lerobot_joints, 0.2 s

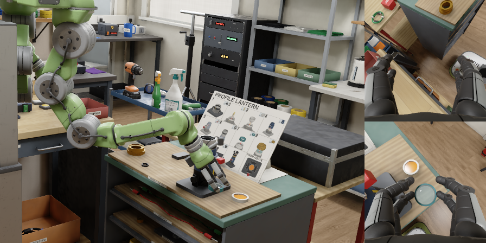R joints 46 -22 46 84 164 84 -123, 447 -529 100, 51 -34 -79, -59 -81 -3, 42, tips 18 -29 147, 18 29 147, -18 32 147, -18 -32 147. L joints 62 -47 75 90 110 -154 58, 339 347 201, 52 -37 -77, -76 -62 -22, 126, tips 18 74 147, 18 -74 147, -18 -74 147, -18 74 147. Torso joints 829. Base. Camera -702 -1548 744, 66 70 -28, 74 -66 8
{"right_j1.pos": 45.8, "right_j2.pos": -21.6, "right_j3.pos": 45.6, "right_j4.pos": 83.9, "right_j5.pos": 163.6, "right_j6.pos": 83.8, "right_j7.pos": -123.3, "right_grip.pos": 34, "right_thumb_x.pos": 18.1, "right_thumb_y.pos": -29.1, "right_thumb_z.pos": 146.8, "right_index_x.pos": 18.4, "right_index_y.pos": 29.3, "right_index_z.pos": 146.5, "right_middle_x.pos": -18.4, "right_middle_y.pos": 31.9, "right_middle_z.pos": 147.3, "right_ring_x.pos": -18.4, "right_ring_y.pos": -31.6, "right_ring_z.pos": 147.4, "left_j1.pos": 62.1, "left_j2.pos": -47.2, "left_j3.pos": 74.6, "left_j4.pos": 89.8, "left_j5.pos": 109.6, "left_j6.pos": -154.3, "left_j7.pos": 58.4, "left_grip.pos": 100, "left_thumb_x.pos": 18.4, "left_thumb_y.pos": 74.0, "left_thumb_z.pos": 146.6, "left_index_x.pos": 18.4, "left_index_y.pos": -74.1, "left_index_z.pos": 146.5, "left_middle_x.pos": -18.4, "left_middle_y.pos": -74.1, "left_middle_z.pos": 146.5, "left_ring_x.pos": -18.4, "left_ring_y.pos": 74.1, "left_ring_z.pos": 146.5, "t1.pos": 828.6, "forward.pos": 0.0, "left.pos": 0.0, "turn_left.pos": 0.0}

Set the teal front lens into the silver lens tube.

{"right_j1.pos": 46.4, "right_j2.pos": -23.2, "right_j3.pos": 53.2, "right_j4.pos": 86.9, "right_j5.pos": 159.4, "right_j6.pos": 98.0, "right_j7.pos": -129.0, "right_grip.pos": 34, "right_thumb_x.pos": 18.2, "right_thumb_y.pos": -29.1, "right_thumb_z.pos": 146.9, "right_index_x.pos": 18.4, "right_index_y.pos": 29.6, "right_index_z.pos": 147.0, "right_middle_x.pos": -18.4, "right_middle_y.pos": 24.9, "right_middle_z.pos": 145.3, "right_ring_x.pos": -18.4, "right_ring_y.pos": -24.7, "right_ring_z.pos": 145.4, "left_j1.pos": 62.1, "left_j2.pos": -47.1, "left_j3.pos": 74.5, "left_j4.pos": 89.7, "left_j5.pos": 109.6, "left_j6.pos": -154.2, "left_j7.pos": 58.4, "left_grip.pos": 100, "left_thumb_x.pos": 18.4, "left_thumb_y.pos": 74.0, "left_thumb_z.pos": 146.6, "left_index_x.pos": 18.4, "left_index_y.pos": -74.1, "left_index_z.pos": 146.5, "left_middle_x.pos": -18.4, "left_middle_y.pos": -74.1, "left_middle_z.pos": 146.5, "left_ring_x.pos": -18.4, "left_ring_y.pos": 74.1, "left_ring_z.pos": 146.5, "t1.pos": 828.7, "forward.pos": -0.1, "left.pos": 0.2, "turn_left.pos": 0.0}
